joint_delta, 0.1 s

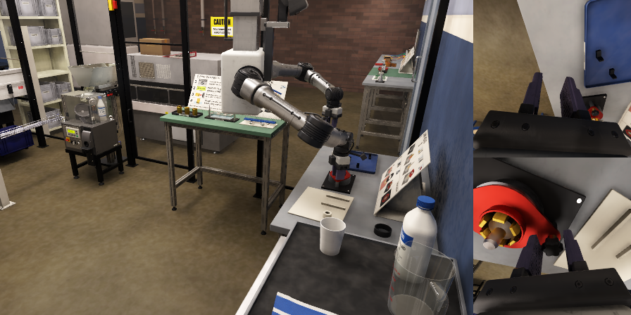R joints 69 38 -101 103 67 -71 53, 464 -167 70, 1 0 -100, 29 -96 0, 34. L joints 78 56 -96 117 76 -78 -62, 441 259 179, 0 -1 -100, 82 -58 1, 30. Torso joints 468. Camera 276 -1651 746, -17 91 -39, 98 19 1

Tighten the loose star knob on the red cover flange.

R526495466499518519199500
